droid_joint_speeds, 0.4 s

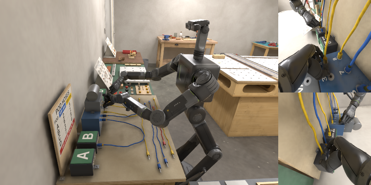R joints 33 44 -19 54 105 -61 -136, 580 -409 43, 73 5 -68, 1 100 8, 0, tips 22 35 104, 19 54 105, 6 44 63, -10 41 57, -22 41 52. L joints 47 5 -55 72 36 -35 -65, 610 -100 103, 83 -6 -56, 9 100 1, 11, tips 18 -29 106, 17 -65 108, 6 -44 74, -10 -40 66, -22 -39 59. Torso joints 384. Base. Camera 485 1092 784, -10 -90 -43, -99 9 5

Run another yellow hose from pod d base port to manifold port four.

[0.00, 0.01, 0.00, 0.02, -0.01, 0.00, 0.02, 0.84, -0.010, -0.024, 0.004, -0.005, 0.035, 0.003, 0.000, -0.005, 0.018, 0.001, -0.005, 0.017, 0.000, -0.006, 0.008, 0.00, 0.00, 0.00, 0.01, 0.00, -0.01, 0.00, 0.89, 0.000, 0.000, 0.000, 0.000, 0.000, 0.000, 0.000, 0.000, 0.000, 0.000, 0.000, 0.000, 0.000, 0.000, 0.000, 0.000, -0.001, 0.000, -0.003]
